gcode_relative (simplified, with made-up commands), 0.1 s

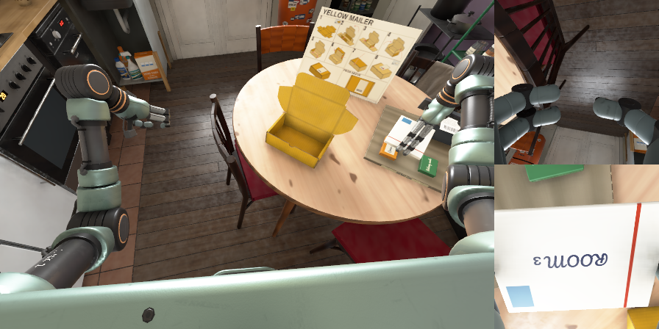R 531 -599 877, -1 0 -100, -69 72 1, 126, tips 0 -89 137, 12 86 139, -12 86 139. L 596 242 932, 36 -24 -90, 9 97 -23, 29, tips 0 24 129, 12 -23 130, -12 -22 130. Base. Camera 124 -7 1395, 54 -4 -84, -8 -100 0

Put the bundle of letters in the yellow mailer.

T1 G91 G1 X-4.3 Y14.1 Z-1.1 A0.0 B-0.9 C-6.0 S126.1
T2 G91 G1 X0.0 Y0.0 Z0.0 A0.0 B0.0 C0.0 S29.7
